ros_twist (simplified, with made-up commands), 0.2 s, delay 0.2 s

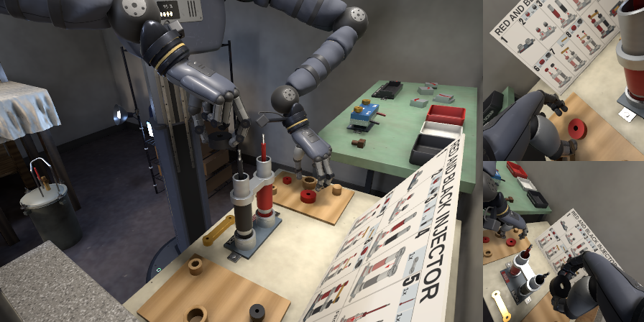R 464 -71 281, 1 0 -100, 64 77 1, 35, tips 15 21 124, 24 71 125, 6 71 125, -10 43 56, -22 42 51. L 413 194 69, 0 0 -100, -99 -17 -1, 53, tips 15 -13 125, 24 -81 126, 7 -81 126, -10 -40 66, -21 -40 59. Base. Camera 883 -253 475, -78 41 -47, 49 87 -6

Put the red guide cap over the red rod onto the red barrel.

right_twist: {linear: {x: -0.004, y: 0.058, z: -0.006}, angular: {x: 0.00, y: 0.00, z: 0.00}}
right_gripper: {position: 0.020}
right_thumb: {thumb_x: 0.000, thumb_y: 0.000, thumb_z: 0.000}
right_index: {index_x: 0.000, index_y: 0.000, index_z: 0.000}
right_middle: {middle_x: 0.000, middle_y: 0.000, middle_z: 0.000}
right_ring: {ring_x: 0.000, ring_y: 0.000, ring_z: 0.000}
right_little: {little_x: 0.000, little_y: 0.000, little_z: 0.000}
left_twist: {linear: {x: 0.001, y: 0.001, z: -0.042}, angular: {x: 0.00, y: 0.00, z: 0.00}}
left_gripper: {position: 0.053}
left_thumb: {thumb_x: 0.000, thumb_y: 0.000, thumb_z: 0.000}
left_index: {index_x: 0.000, index_y: 0.000, index_z: 0.000}
left_middle: {middle_x: 0.000, middle_y: 0.000, middle_z: 0.000}
left_ring: {ring_x: 0.000, ring_y: 0.000, ring_z: 0.000}
left_little: {little_x: 0.000, little_y: 0.000, little_z: 0.000}
cmd_vel: {linear: {x: 0.000, y: 0.000}, angular: {z: 0.00}}
